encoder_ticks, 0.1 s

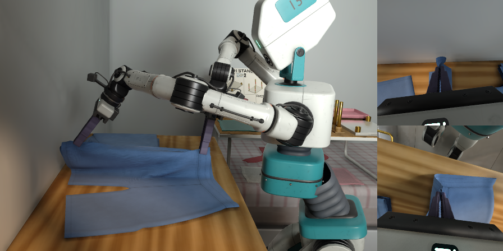R joints 131 -2 -101 102 -61 69 -107, 328 96 888, 16 7 -98, -40 92 0, 6. L joints 110 31 -105 73 79 -68 69, 703 229 911, 58 10 -81, 36 -92 14, 4. Torso joints 198. Base. Camera 39 1511 1288, 23 -95 -22, -97 -24 4
3534,2029,894,3211,1353,2833,834,6,3299,2395,849,2878,2943,1271,2839,4,198,0,0,2048

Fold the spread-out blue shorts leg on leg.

3534,2028,894,3210,1353,2833,835,5,3299,2397,850,2880,2942,1272,2838,6,198,0,0,2121
